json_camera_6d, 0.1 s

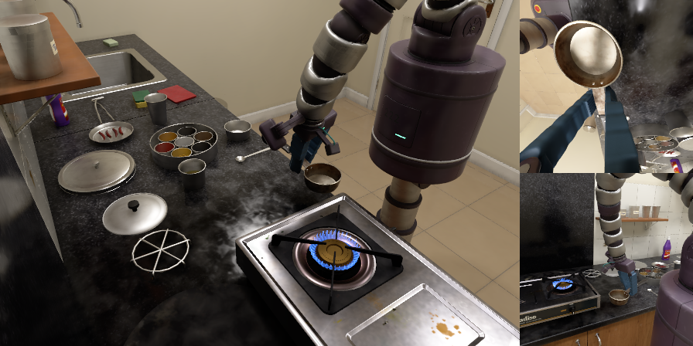R 99 -20 990, -8 56 82, -77 49 -41, 16. Camera 1485, 0 -81 -59
{"arm": {"position": [0.099, -0.020, 0.990], "rotation": [0.637, 0.663, -0.392, -0.766, 0.491, -0.414], "gripper": 0.016}}

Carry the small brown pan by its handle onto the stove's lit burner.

{"arm": {"position": [0.098, -0.022, 0.988], "rotation": [0.641, 0.660, -0.391, -0.763, 0.494, -0.416], "gripper": 0.000}}
